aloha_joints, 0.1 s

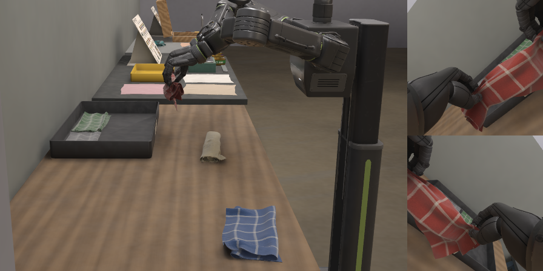R joints 119 36 -119 120 47 -67 99, 552 -99 221, 29 0 -96, 96 1 29, 0, tips 13 36 102, 18 49 105, 3 48 105, -11 45 103, -23 45 91. L joints 111 33 -110 118 46 -72 95, 552 65 220, 29 0 -96, -96 3 -29, 1, tips 14 -35 103, 18 -50 105, 4 -49 105, -11 -45 103, -23 -46 92. Torso joints 742. Base. Camera 515 1929 570, -4 -96 -27, -100 3 1
[1.942, 0.579, -1.918, 2.054, 0.801, -1.258, 1.662, 0.02, 0.014, -0.035, 0.103, 0.018, -0.050, 0.105, 0.004, -0.049, 0.105, -0.011, -0.045, 0.103, -0.023, -0.046, 0.092, 2.074, 0.633, -2.075, 2.098, 0.813, -1.163, 1.720, 0.00, 0.013, 0.036, 0.102, 0.018, 0.049, 0.105, 0.003, 0.048, 0.105, -0.011, 0.045, 0.103, -0.023, 0.045, 0.091, 0.742, 0.000, 0.000, 0.000]

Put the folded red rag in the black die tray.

[1.943, 0.582, -1.918, 2.058, 0.800, -1.259, 1.663, 0.00, 0.015, -0.049, 0.097, 0.017, -0.039, 0.101, 0.004, -0.044, 0.103, -0.010, -0.044, 0.102, -0.023, -0.046, 0.092, 2.075, 0.632, -2.075, 2.101, 0.813, -1.165, 1.722, 0.00, 0.015, 0.050, 0.096, 0.017, 0.039, 0.101, 0.003, 0.044, 0.103, -0.011, 0.044, 0.103, -0.023, 0.045, 0.091, 0.742, 0.024, -0.053, -0.001]
